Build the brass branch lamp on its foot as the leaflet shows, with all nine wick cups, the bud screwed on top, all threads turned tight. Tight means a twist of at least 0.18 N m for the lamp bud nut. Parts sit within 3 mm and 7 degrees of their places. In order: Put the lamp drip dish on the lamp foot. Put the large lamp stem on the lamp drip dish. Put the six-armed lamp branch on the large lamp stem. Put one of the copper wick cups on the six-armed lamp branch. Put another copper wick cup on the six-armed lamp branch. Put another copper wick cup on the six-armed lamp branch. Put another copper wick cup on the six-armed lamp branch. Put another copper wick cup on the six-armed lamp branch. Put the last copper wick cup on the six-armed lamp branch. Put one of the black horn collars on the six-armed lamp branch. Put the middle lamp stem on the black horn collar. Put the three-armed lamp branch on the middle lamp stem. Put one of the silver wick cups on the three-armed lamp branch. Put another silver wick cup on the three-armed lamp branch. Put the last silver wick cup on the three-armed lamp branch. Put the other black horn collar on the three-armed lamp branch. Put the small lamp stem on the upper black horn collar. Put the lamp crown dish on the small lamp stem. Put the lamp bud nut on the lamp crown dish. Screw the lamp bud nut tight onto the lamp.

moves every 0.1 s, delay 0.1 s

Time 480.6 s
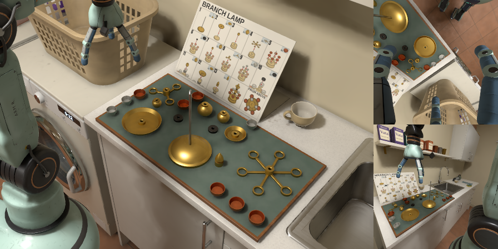C544 R448665505501600500409501541142t500418647i571541647m429541647e403601430

hold
Rt500498499i502501499m498501499
Rt500490495i509505495m491505495
Rt500481488i518510489m482510489
Rt500475482i522513484m478513484
Ri517510486m483510486
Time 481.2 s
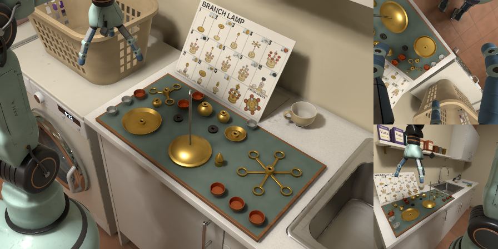C544 R448665505501600500409501540142t500405639i582547641m418547641e403601430

Rt500490491
hold
Ri502501498m498501498
hold
B501498497
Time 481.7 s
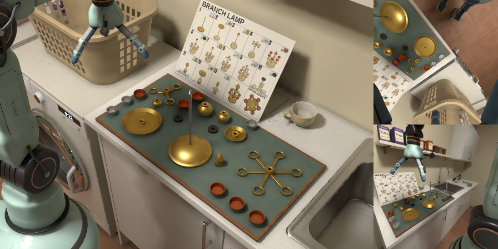C544 R448665505501600500409501540142t500391627i595555629m405555629e403601430

B502493491
B503487482
B505480474
B507474466
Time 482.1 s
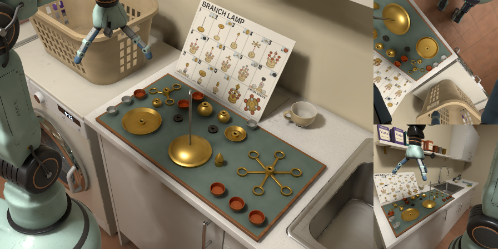C544 R455665503501600500410501544142t500391627i596555629m404555629e408601429

B507470461
B508468457
B508466454
B508466454
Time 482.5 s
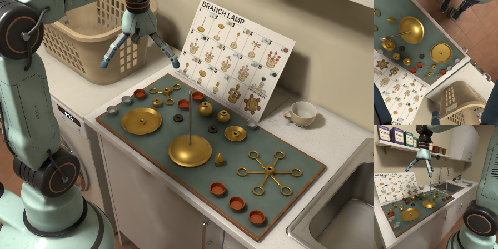C544 R474665495501600500415501553142t500391627i596555629m404555629e419601427

B508468457
B507470461
B506475466
B505480473
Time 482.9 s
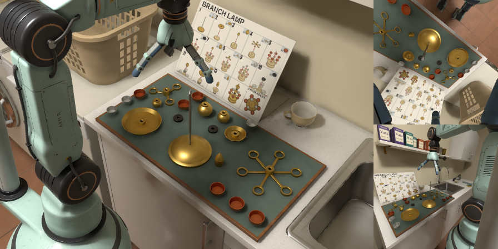C544 R497665482501600500423501564142t500391627i596555629m404555629e433601422

B504486481
B502493490
hold
hold
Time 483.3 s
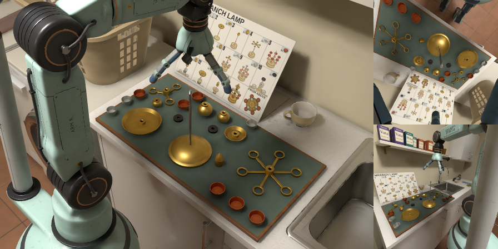C544 R507665474500600500427500569142t500391627i596555629m404555629e439601419

R493508502500501500500t500506505i494497504m506497504 B500500500
R487518504500502500500t500512509i488493508m512493508
R481528507500503500500t500511509i489494508m511494508
R474535509500503500500t500512509i490494508m510494508
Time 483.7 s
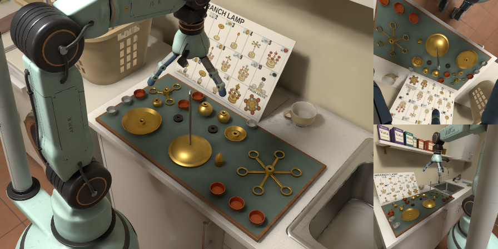C544 R503669475501600500428501570142t500396631i590552633m410552633e438601418

R470539510500504500500t500505503i496498502m504498502
R470539510500504500500t500513507i485491508m515491508
R472539511500504500500t500503501i494497503m506497503
R473540513500504500500t500511505i483490508m517490508
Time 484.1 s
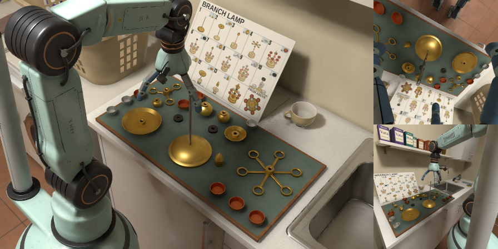C544 R491686480501600499432501574142t500407639i580546639m420546639e437601415

R475541516500504500500t500497499i505503499m495503499
R478541518500504500500i506503498
R480540521500504500500t500494498m491505496
R482540524500504501500
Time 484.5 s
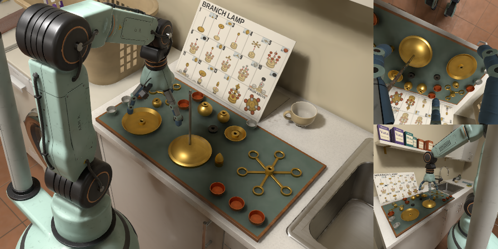C544 R481704487502600498437503578142t500411642i576544643m424544643e442601420

R484540526500504501500
R486539527500504500500
R486539527501504500500
R487537525501504500500
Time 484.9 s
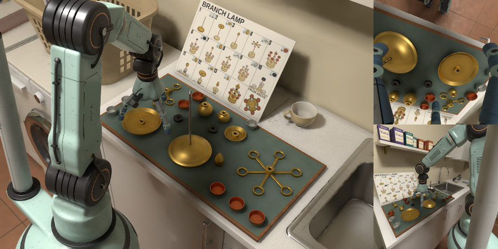C544 R473722498501600497442503581142t500408641i579546641m421546641e449604436

R490530521501503500500
R493521515500502500500
R496511508
R499503502501501500500
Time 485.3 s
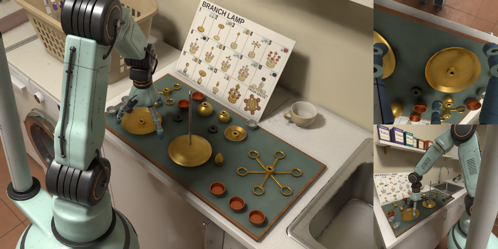C544 R468736508501600497446504584142t500408641i579546641m421546641e452610452

hold
hold
hold
hold
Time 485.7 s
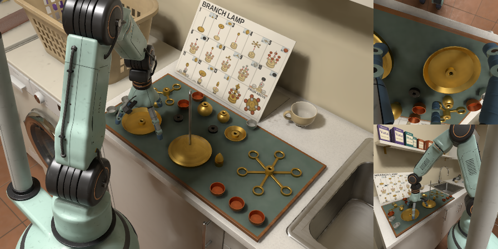C544 R468736508501600498446503584142t500408641i579546641m421546641e452610451

R500506502
R499513503
R499517503
R500516503
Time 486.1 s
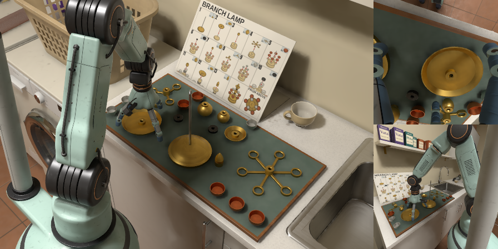C544 R468740509501600498446503584142t500408641i579546641m421546641e453611454

R500513501
R500508500
R500504500
R500501500
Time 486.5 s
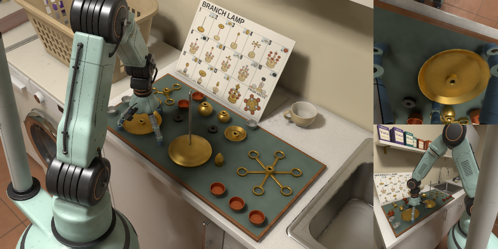C544 R468744509501600498446503584142t500408641i579546641m421546641e454613458

hold
Rt500509505i494497504m505497504
Rt500515506i489494506m510494506
Ri489494505m511494505
Ri490494503m501500500
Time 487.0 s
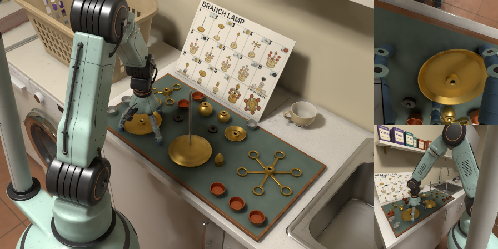C544 R468745510501600498446502584142t500418646i573542645m424543644e454613458

Ri502501499m499501499
hold
Rt500503500m499501500
Rt500509500
Rt500509500i502502499
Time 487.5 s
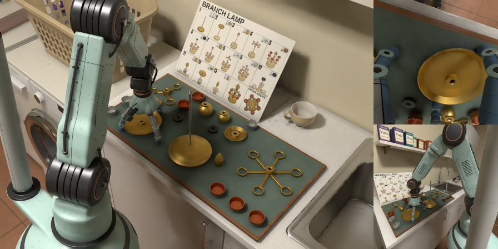C544 R468745509501600498446503584142t500424647i574542644m423544643e454613458

Rt500508500
Rt500505500
hold
Rt500502500
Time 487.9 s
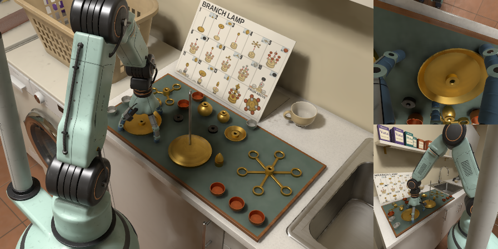C544 R468745509501600498446503584142t500434647i576544644m422544643e454613458

Rt500502500
Rt500502500
hold
Rt500495500i497498501m505498502
Rt500497501i490494504m513493505
Rt500501500i491495503m511494504
Ri501501500m500501500
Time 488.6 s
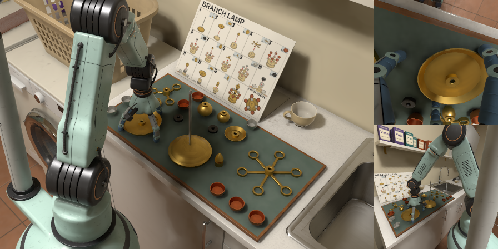C544 R468745510501600498446502584141t500434647i572541645m426542644e454613458

Rt500503499i504503498m498502499
hold
Rt500501499
Rt500498500i500501500m501500500
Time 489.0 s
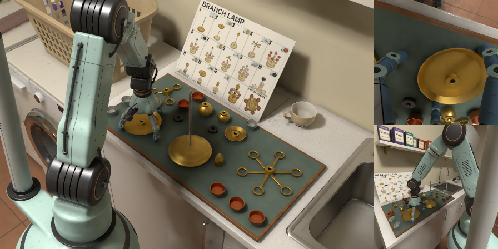C544 R468745509501600498446503584142t500438647i576543643m424543643e454613458

Rt500497502i490495505m510495505
Rt500505502i480489507m520489507
Rt500513502i475485508m527485508
Ri476487506
Ri477489506
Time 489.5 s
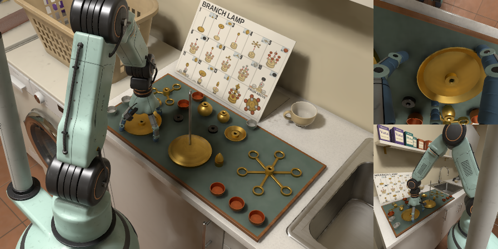C544 R468744510501600498446502584130t500444649i572538646m427538645e454613458

hold
Rt500502500
hold
hold
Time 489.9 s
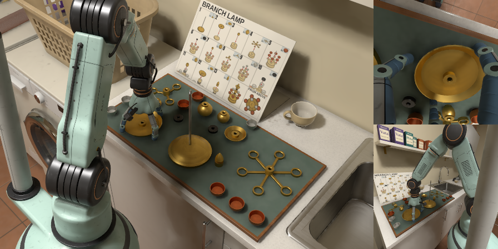C544 R468744510502600498446502584125t500448649i572535646m427535646e454613458

hold
Ri476494505
hold
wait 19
R500493500
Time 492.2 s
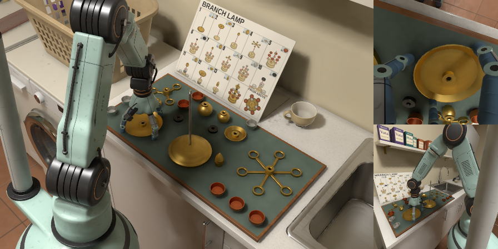C544 R468744509502600498446502584124t500449649i572533647m427533646e454613458

R500482501
R504468504
R508457507
R512452509501500501500
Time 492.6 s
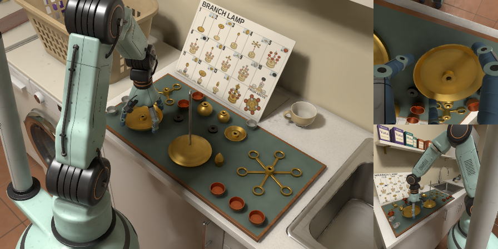C544 R470732511502600498446503584124t500449649i572533647m428533646e452610451

R516451510
R519450508502499501500
R522452504
R525455497501500501500
